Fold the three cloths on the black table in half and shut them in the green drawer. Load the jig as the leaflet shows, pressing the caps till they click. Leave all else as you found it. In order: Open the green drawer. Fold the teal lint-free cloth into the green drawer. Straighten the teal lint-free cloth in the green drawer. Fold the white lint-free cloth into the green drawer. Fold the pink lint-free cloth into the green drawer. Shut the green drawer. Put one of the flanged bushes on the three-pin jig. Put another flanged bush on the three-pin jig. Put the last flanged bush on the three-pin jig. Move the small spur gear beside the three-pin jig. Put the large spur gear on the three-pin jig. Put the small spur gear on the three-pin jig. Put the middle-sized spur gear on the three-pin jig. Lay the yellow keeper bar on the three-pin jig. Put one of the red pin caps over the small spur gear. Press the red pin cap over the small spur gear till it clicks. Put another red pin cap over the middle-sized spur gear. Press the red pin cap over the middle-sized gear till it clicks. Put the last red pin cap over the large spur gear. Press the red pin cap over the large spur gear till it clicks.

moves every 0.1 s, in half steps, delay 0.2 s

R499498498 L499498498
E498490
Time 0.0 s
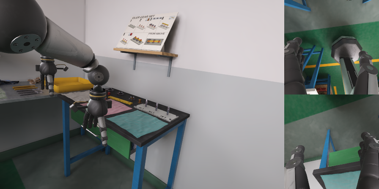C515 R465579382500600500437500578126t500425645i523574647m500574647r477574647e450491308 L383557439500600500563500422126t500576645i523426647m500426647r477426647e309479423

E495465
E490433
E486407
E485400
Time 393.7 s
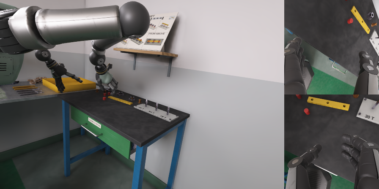C515 R456554465513580559597500478045t500468645i523531646m500531647r477530647e492475368 L387558490550578537586451489126t500576645i523426647m500426646r477426647e302462501

L461490531515522513500
L461492531516522515500
L463492530517524512500
L464492532517524512500e431526490
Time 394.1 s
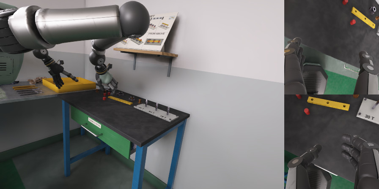C515 R456554465513580559597500478045t500468645i523531646m500531647r477530647e492474368 L379556497548579538587462468126t500576645i523426647m500426646r477426647e287462500

L462494533517524512500e435534488
L463494535517524514500e439530486
L464494536516524515500e444524484
L464496536515524513500e449516480
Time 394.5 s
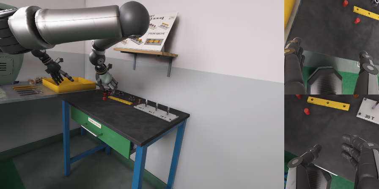C515 R456554465513580559597500478045t500468645i523531646m500531647r477530647e492475368 L371555504548578539582476448126t500576645i523426647m500426646r477426647e273467497

L466496536517522512500e451516481
L469496534516522510500e457528482
L472498530514520511500e462530484
L480498523510514508500e475522489
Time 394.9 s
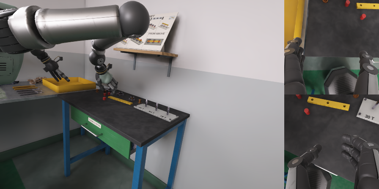C515 R456554465513580559597500478045t500468645i523531646m500531647r477530647e492474368 L363554513547578541573491432126t500576645i523426647m500426646r477426647e261471493

L487498515507508506500
L494498505503504503500
hold
L499498498
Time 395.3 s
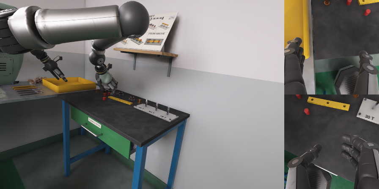C515 R456554465513580559597500478045t500468645i523531646m500531647r477530647e492475368 L359554518547578541567500425126t500576645i523426647m500426646r477426647e254476490

hold
hold
hold
L501498497
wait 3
B503499498
